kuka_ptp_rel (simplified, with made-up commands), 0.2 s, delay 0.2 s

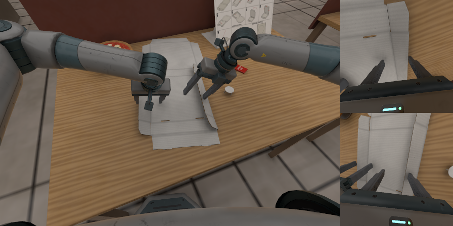R joints 77 51 -81 118 -95 69 68, 559 -160 59, 12 38 -92, -1 -92 -38, 85. L joints 90 17 -102 117 65 -91 102, 562 39 35, 37 14 -92, -3 99 13, 87. Torso joints 632. Base. Head -6 54. Camera 127 -8 546, 58 -6 -82, -10 -100 0

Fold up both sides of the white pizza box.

R: GRIP(84.0)
L: PTP_REL {A1 -1.44, A2 3.69, A3 3.11, A4 1.04, A5 0.69, A6 5.66, A7 -2.13}
L: GRIP(84.0)
